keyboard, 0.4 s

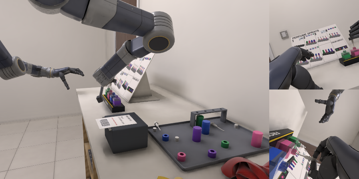R -119 186 963, 50 26 83, -85 -7 53, 0, tips 17 34 106, 19 55 108, 7 44 67, -10 41 60, -21 40 54. L -363 221 1110, 73 66 -15, -67 66 -33, 96, tips 15 12 123, 21 -106 124, 4 -106 125, -13 -107 122, -28 -104 102. Base. Camera 1149, 0 24 97, 100 -1 0

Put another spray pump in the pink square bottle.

R> f23 x1
